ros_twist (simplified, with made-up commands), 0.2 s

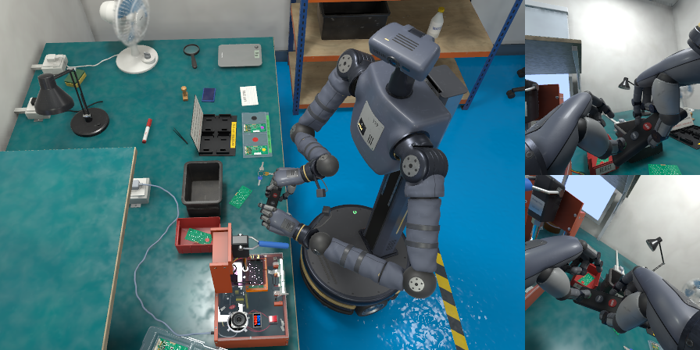R 445 17 218, 38 -5 -92, 87 -33 37, 20, tips 17 22 125, 15 69 125, 7 45 63, -11 43 55, -22 42 50. L 487 58 220, 28 -82 -50, -68 20 -71, 25, tips 16 -19 124, 15 -75 125, 6 -43 74, -10 -40 66, -21 -39 59. Base. Camera 760 838 1542, -19 -56 -81, -95 32 0

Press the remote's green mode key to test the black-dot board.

right_twist: {linear: {x: 0.000, y: 0.000, z: 0.000}, angular: {x: 0.00, y: 0.00, z: 0.00}}
right_gripper: {position: 0.004}
right_thumb: {thumb_x: 0.000, thumb_y: 0.000, thumb_z: 0.000}
right_index: {index_x: 0.000, index_y: 0.000, index_z: 0.000}
right_middle: {middle_x: 0.000, middle_y: 0.000, middle_z: 0.000}
right_ring: {ring_x: 0.000, ring_y: 0.000, ring_z: 0.000}
right_little: {little_x: 0.000, little_y: 0.000, little_z: 0.000}
left_twist: {linear: {x: -0.010, y: 0.034, z: 0.044}, angular: {x: 0.00, y: -0.02, z: -0.02}}
left_gripper: {position: 0.027}
left_thumb: {thumb_x: 0.000, thumb_y: 0.000, thumb_z: 0.000}
left_index: {index_x: 0.000, index_y: 0.000, index_z: 0.000}
left_middle: {middle_x: 0.000, middle_y: 0.000, middle_z: 0.000}
left_ring: {ring_x: 0.000, ring_y: 0.000, ring_z: 0.000}
left_little: {little_x: 0.000, little_y: 0.000, little_z: 0.000}
cmd_vel: {linear: {x: 0.000, y: 0.000}, angular: {z: 0.00}}
